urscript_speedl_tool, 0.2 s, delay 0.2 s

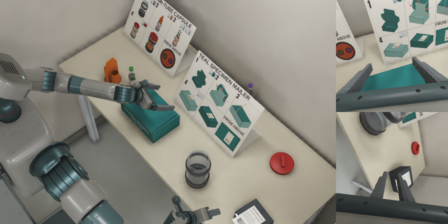R 162 1786 703, 59 69 41, 75 -67 5, 30. L -35 1783 1266, 67 64 38, 50 0 -87, 124. Base. Camera 2697, -1 83 55, 100 1 0

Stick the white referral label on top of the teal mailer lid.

speedl(in_tool([-0.119, 0.018, 0.025, -0.23, -0.03, -0.49]), a=5) # right
rq_move(195) # right
speedl(in_tool([0.000, 0.000, 0.000, 0.00, 0.00, 0.00]), a=5) # left
rq_move(7) # left
set_base([0.000, 0.000, 0.00])
